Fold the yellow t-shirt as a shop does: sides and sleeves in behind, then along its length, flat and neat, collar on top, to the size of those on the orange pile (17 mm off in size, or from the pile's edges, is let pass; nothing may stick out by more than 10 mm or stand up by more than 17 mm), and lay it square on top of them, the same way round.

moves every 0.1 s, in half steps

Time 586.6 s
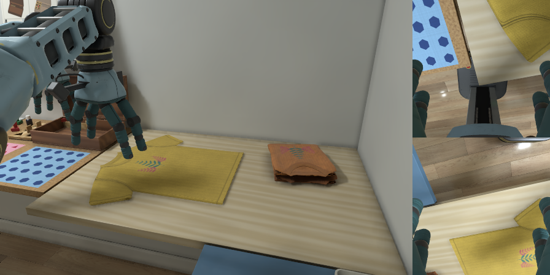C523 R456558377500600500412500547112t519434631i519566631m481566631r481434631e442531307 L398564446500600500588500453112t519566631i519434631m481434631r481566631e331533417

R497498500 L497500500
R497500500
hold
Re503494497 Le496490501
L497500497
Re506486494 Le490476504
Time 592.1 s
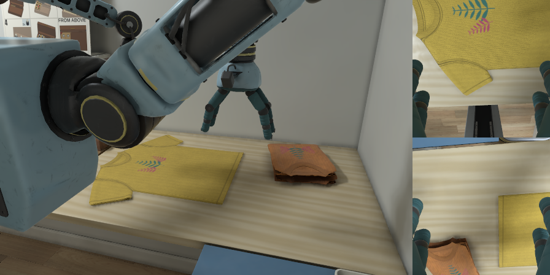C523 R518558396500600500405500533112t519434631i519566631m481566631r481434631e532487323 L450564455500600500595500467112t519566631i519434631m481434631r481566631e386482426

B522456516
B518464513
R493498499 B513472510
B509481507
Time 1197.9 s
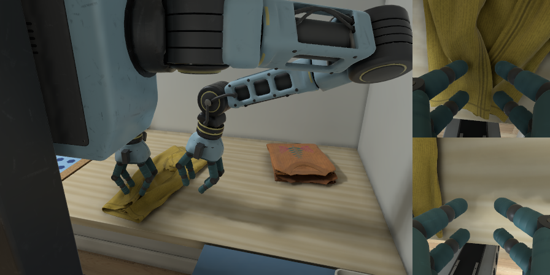C523 R495599410477597509590524465025t518479631i519521631m481521631r481479631e567516368 L454609420500600500599500486026t518521631i519479631m481479631r481521631e388529450

L499520496
L499518499500498500500
L499516499
L499514499
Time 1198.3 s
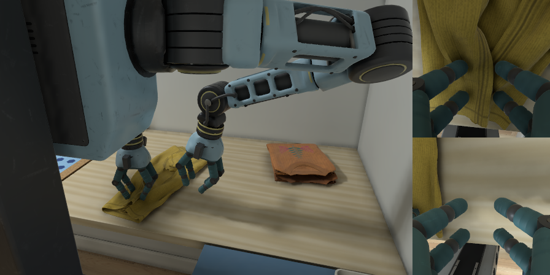C523 R495599410477597509590524465025t518479631i519521631m481521631r481479631e567516368 L454613420500600500599500487026t518521631i519479631m481479631r481521631e389531450

hold
hold
hold
L499502499
Lt500495500i500505500m500505500r500495500
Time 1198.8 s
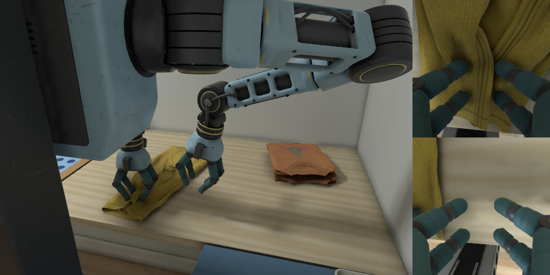C523 R495599410477597509590524464025t518479631i519521631m481521631r481479631e567516368 L454614420500600500599500487026t518521631i519479631m481479631r481521631e389531450

hold
Lt500495500i500505500r500495500
L497500500t500495500i500505500m500505500r500495500
Lt500495500i500505500m500505500r500495500
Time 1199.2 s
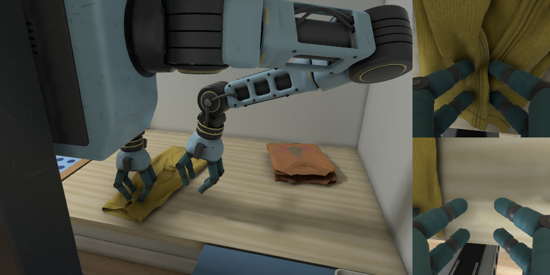C523 R495599410477597509590524464025t518479631i519521631m481521631r481479631e567516368 L454614420500600500599500487014t518515631i519484631m481484631r481516631e389531449

Lt500495500i500505500m500505500r500495500
Lt500495500i500505500m500505500r500495500
Lt500495500i500506500m500505500r500495500
Lt500495500i500506500m500505500r500494500
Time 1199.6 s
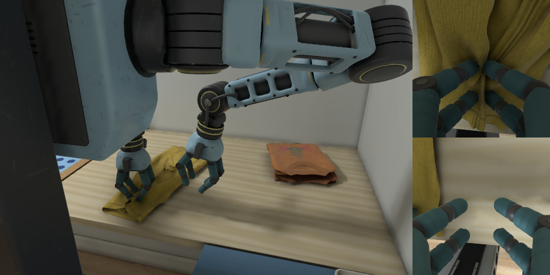C523 R495599410477597509590524464025t518479631i519521631m481521631r481479631e567516368 L454614420500600500599500487002t518508631i519490632m481490631r481510631e389531449

Lt500494500i500506500m500505500r500494500
Lt500494499i500507499m500506499r500494499
Lt500493499i500509498m500507499r500493499
Lt500498499i500504498m500508499r500492499
Lt500491496i500514494m500512495r500488495
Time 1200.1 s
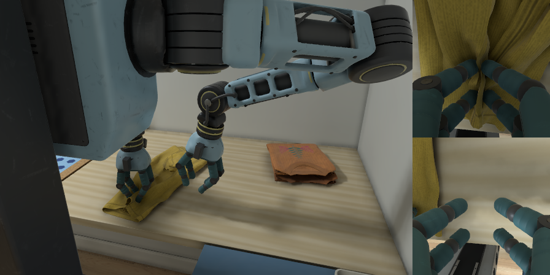C523 R495599410477597509590524464025t518479631i519521631m481521631r481479631e567516368 L454614420500600500599500487001t518507633i519490633m481491633r481509633e389531449

Lt500479488i500532481m500529482r500471482
Lt500469479i500544466m500541466r500459466
Lt500467476i500546460m500544461r500456461
Lm500544462
Li500546461r500457462
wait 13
L496498499
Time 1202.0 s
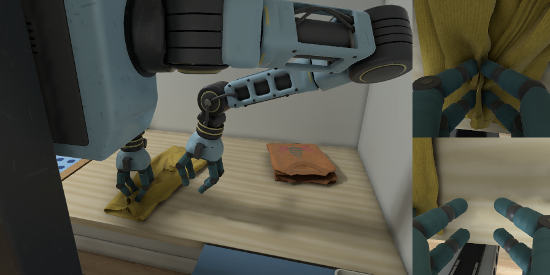C523 R495599410477597509590524464025t518479631i519521631m481521631r481479631e567516368 L454614420500600500599500487000t518506632i519492633m481492633r481507632e389531449

L496492499500502500500
L493488499500504500500
L492484500500506500500
L489482500500508500500
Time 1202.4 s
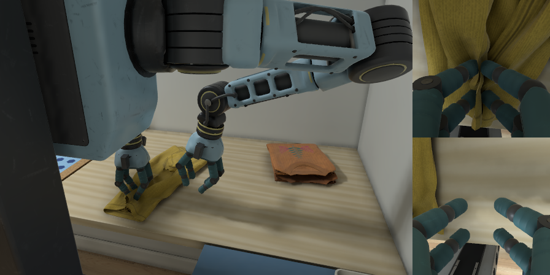C523 R495599410477597509590524464025t518479631i519521631m481521631r481479631e567516368 L453612420500600500599500486000t518506632i519492633m481492633r481507632e388530450

L484480501500508500500
L483482500500510500500
L483482500500510500500
L483486500500510500500
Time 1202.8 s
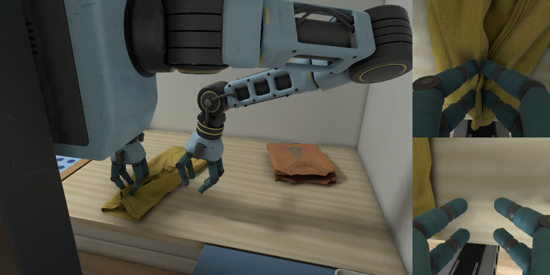C523 R495599410477597509590524464025t518479631i519521631m481521631r481479631e567516368 L450609420500600500598500479000t518506632i519492633m481492633r481507632e386528451

L483486500500508500500
L486490500500506500500
L489492500500504500500
hold
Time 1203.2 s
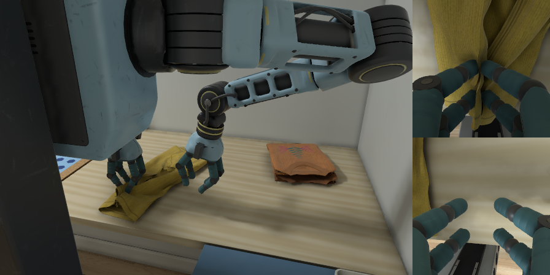C523 R495599410477597509590524464025t518479631i519521631m481521631r481479631e567516368 L448607421500600500597500476000t518506632i519492633m481492633r481507632e383526451

L496498499500502500500
hold
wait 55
L499502499
L500504500
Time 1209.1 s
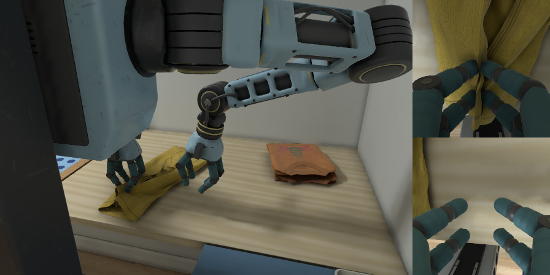C523 R495599410477597509590524464025t518479631i519521631m481521631r481479631e567516368 L448607420500600500597500476000t518506632i519492633m481492633r481507632e383526451

L500508500
L500512500
L500514500
L500516500
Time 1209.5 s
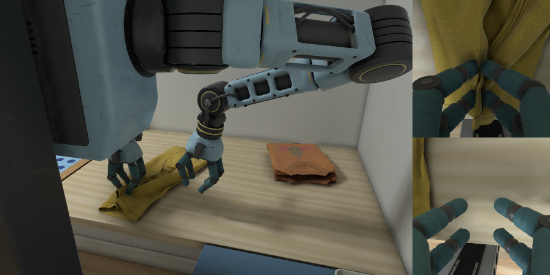C523 R495599410477597509590524464025t518479631i519521631m481521631r481479631e567516368 L448609421500600500597500475000t518506632i519492633m481492633r481507632e383527451

L503518500
L503518500
L503516500
L501514499
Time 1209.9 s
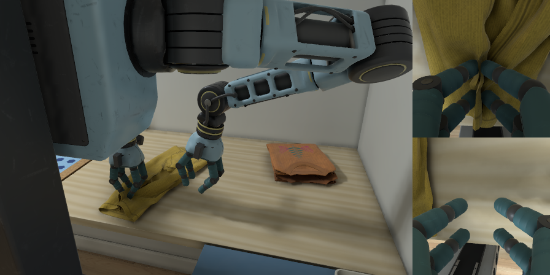C523 R495599410477597509590524464025t518479631i519521631m481521631r481479631e567516368 L449612421500600500597500476000t518506632i519492633m481492633r481507632e384529450

L501512499
L501510499
hold
L499504499t500468478i500545462m500543463r500457463
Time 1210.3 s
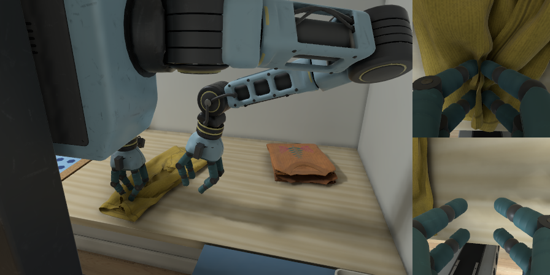C523 R495599410477597509590524464025t518479631i519521631m481521631r481479631e567516368 L450614421500600500597500476000t518506632i519492633m481492633r481507632e385530450

Lt500479486i500534475m500533476r500468476
L497504500t500502496i500506493m500506493r500496493
Lt500519499i500484498m500484498r500517498
Lt500521500i500479499m500480499r500521499
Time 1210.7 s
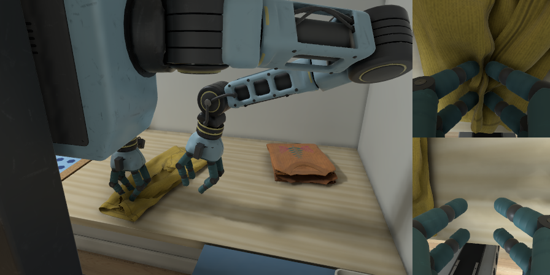C523 R495599410477597509590524464025t518479631i519521631m481521631r481479631e567516368 L449614421500600500597500475005t518512630i519491630m481490630r481510630e385530450

Lt500518501i500479501m500479501r500523501
Lt500507501i500490501m500490501r500511501
Lt500501500i500497500m500497500r500503500
Li500501500m500502500r500499500
Lt500495499i500507499m500508499r500493499
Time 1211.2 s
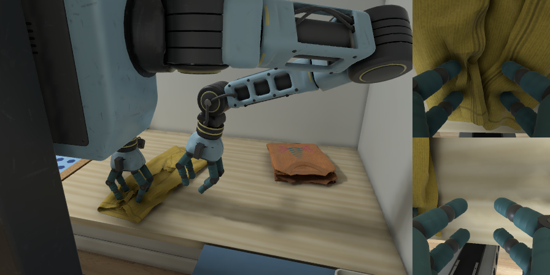C523 R495599410477597509590524465025t518479631i519521631m481521631r481479631e567516368 L449614421500600500597500475039t518527631i519473631m481472631r481528631e385530450

Lt500492498i500513497m500513497r500488497
Lt500492498i500513497m500512497r500487497
Li500507499m500507499r500493499
Lt500498500i500502500m500502500
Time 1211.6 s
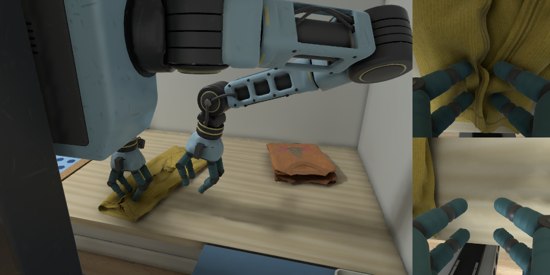C523 R495599410477597509590524464025t518479631i519521631m481521631r481479631e567516368 L449614421500600500597500475018t518519629i519485628m481484629r481517628e385530450

Lt500500501i500499501m500499501r500501501
Li500498501m500498501r500502501
Lt500501501i500498501m500498501r500502501
Li500498501m500498501r500502501
Li500498501r500502501
hold
hold
Lm500499500
Li500499500
hold
hold
hold
hold
hold
hold
Lr500501500
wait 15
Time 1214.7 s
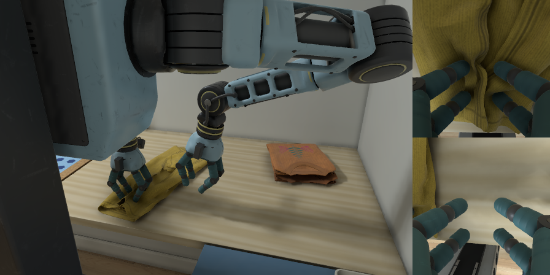C523 R495599410477597509590524464025t518479631i519521631m481521631r481479631e567516368 L449614421500600500597500475023t518520630i519481630m481481630r481520630e385530450

L499488499
L497476497t500501501m500499501
L496468499i500499501r500501501
L494466500500496500500i500498501m500498501
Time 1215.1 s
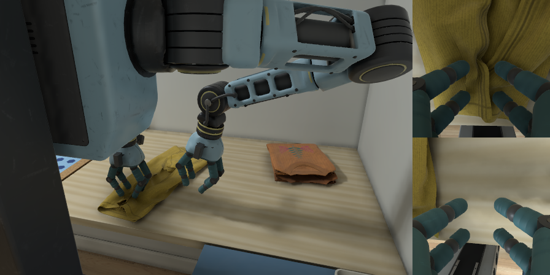C523 R495599410477597509590524465025t518479631i519521631m481521631r481479631e567516368 L449611421500600500597500476024t518521631i519480631m481480631r481521631e384529450

L491466506499492499500
L484464513499486496500i500499500m500499500
L471464525497480494500e450470501
L460464534497476494500
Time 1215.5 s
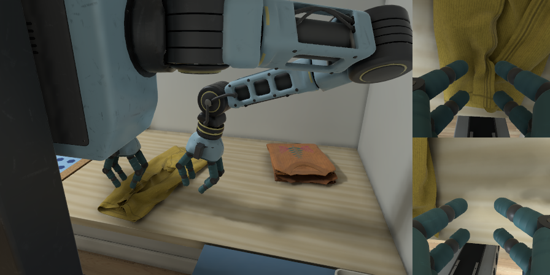C523 R495599410477597509590524465025t518479631i519521631m481521631r481479631e567516368 L447605423502600499598498482026t518521631i519479631m481479631r481521631e379525451

L452468542496474493500
L449472548496472493500
L450480549496470493500
L453486546494468494500
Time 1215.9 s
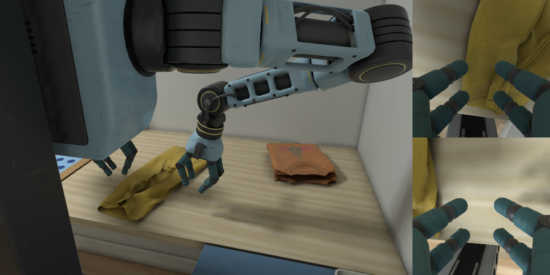C523 R495599410477597509590524465025t518479631i519521631m481521631r481479631e567516368 L438600432507600497600493501026t518521631i519479631m481479631r481521631e365520449

L454490545494466494500
L454492545494466497500
L456492543494468497500
L459494541494468497500
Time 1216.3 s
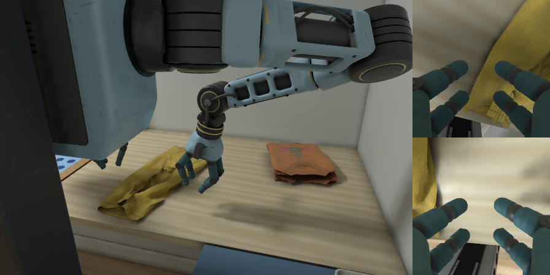C523 R495599410477597509590524464025t518479631i519521631m481521631r481479631e567516368 L431599440510599495597491522026t518521631i519479631m481479631r481521631e354519444

L464494538496470496500
L469496534496472496500
L471496531497476497500
L473498527497480497500
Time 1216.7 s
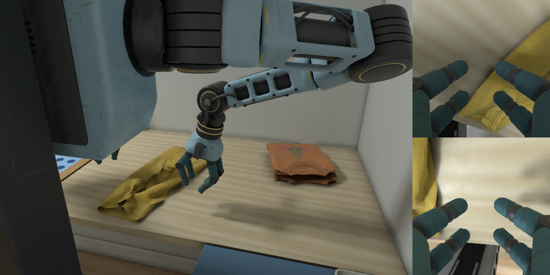C523 R495599410477597509590524464025t518479631i519521631m481521631r481479631e567516368 L426598446514599494592489538026t518521631i519479631m481479631r481521631e347518440

L477498522497482497500
L483498520497484497500
L486498517497486500500
L486500514497488500500
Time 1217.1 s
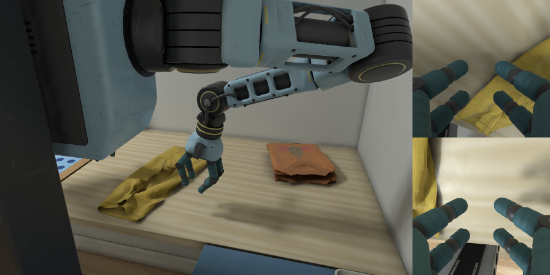C523 R495599410477597509590524464025t518479631i519521631m481521631r481479631e567516368 L423598450515599494588489546026t518521631i519479631m481479631r481521631e344517438

L490500510
hold
hold
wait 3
L501498496
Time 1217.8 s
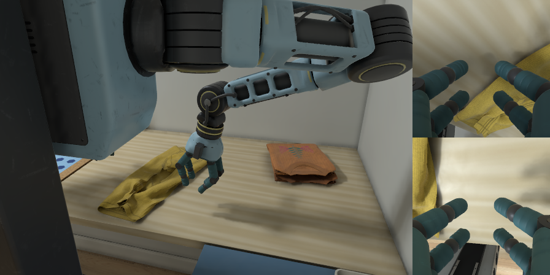C523 R495599410477597509590524464025t518479631i519521631m481521631r481479631e567516368 L422598451516599493587489548026t518521631i519479631m481479631r481521631e343517437

hold
hold
hold
R497498506i500499500 L504500493501504499500t500495500i500505500m500506500r500495500
R496498513500500497500t500505499i500492498m500493498r500507498 L507500490503508497500
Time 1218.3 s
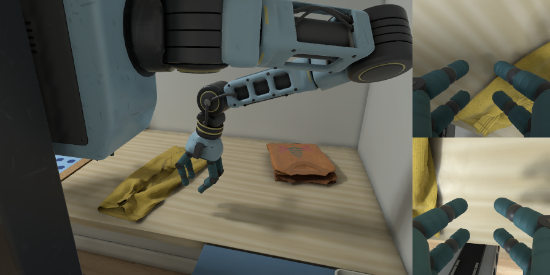C523 R494599411477597509590524464025t518479631i519520631m481521631r481480631e567516368 L422598450516599494587489547021t518518631i519481631m481481631r481519631e344517437

R493498518500502497500t500502500i500499500m500498500r500501500 L511500486503512497500t500495500i500505500r500495500
R493500521499502496500t500506498i500491497m500491497r500509497e491492537 L513500485503514497500t500493497i500511496m500511496r500489496
R491500523499502496500t500499501i500502501m500501501r500498501e488494539 L514500483503516497500t500499500i500501500m500502500r500498500
R493500527499502496500i500503501 L516502482503518497500m500499500e513498510
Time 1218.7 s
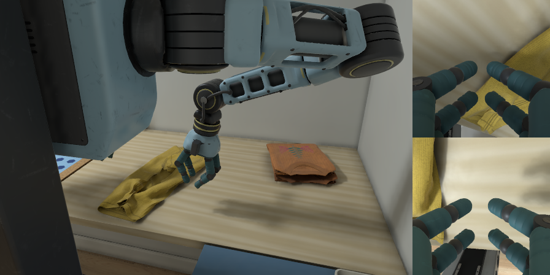C523 R494599414479598508590522463015t518483630i519514630m481515629r481485629e566516374 L424598448517598494590487541008t518513630i519488629m481489630r481512630e344518438

R488500531497504494500r500496502 L519502479503522497500
R487500535497504494500t500499500 L521502476504524496500
R484500538497504494500 L524504476504528496500
R483500542497504494500 L526506475506530494500
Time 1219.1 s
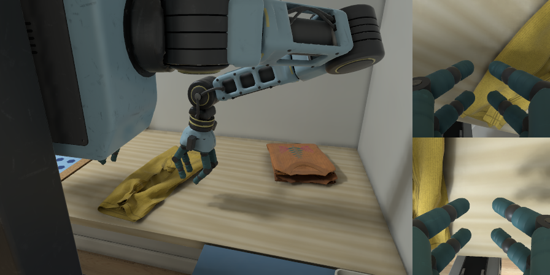C523 R492599420483598507590519461022t518481631i519519631m481518631r481481631e563516382 L428599445518598494595484527014t518515631i519485631m481485631r481515631e347518440

R481502544497506494500 L529506475504532493500
R480502545496506493500 L529508475504534493500
R478502546497506491500 L530510476504536493500
R477502548497506491500 L531512478506536494500
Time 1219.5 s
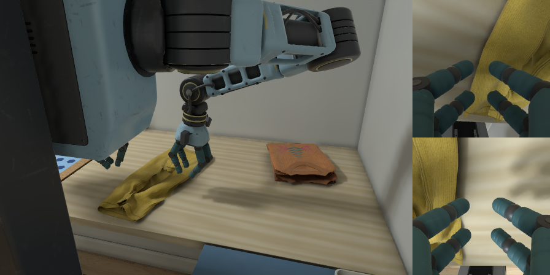C523 R489600428487599504590514458022t518481631i519519631m481518631r481481631e558516391 L433600441520598492598480507014t518515631i519485631m481485631r481515631e350519442

R477504548497504491500 L533512479507536493500
R476506546497502491500 L531512481507534493500
R476508544499502493500 L531514483507534493500
R476510541499500493500 L531518483504532493500
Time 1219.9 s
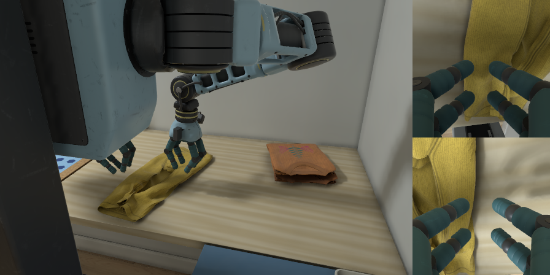C523 R484601438493600502589508456022t518481631i519519631m481518631r481481631e551517400 L439603437522597491596476483014t518515631i519485631m481485631r481515631e355521444

R478512535499500493500 L530522485504530493500
R478512532499500493500 L527524488504526493500
R480512528500500494500 L521524490506524494500
R483510525500500494500 L513526493506520494500e520508506
